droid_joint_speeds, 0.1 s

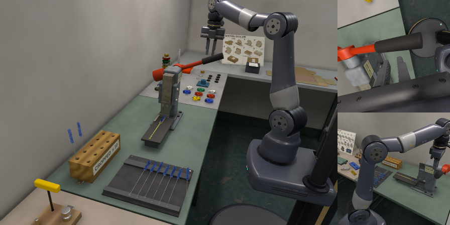R joints 39 26 51 1 102 53, 428 -291 373, 1 0 -100, -100 3 -1, 18. Torso joints 462. Base. Camera 330 963 660, 20 -87 -46, -96 -26 6

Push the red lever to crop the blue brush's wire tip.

[0.18, 0.06, 0.01, 0.00, -0.07, -0.18, 0.84, 0.000, 0.000, 0.000, 0.00]
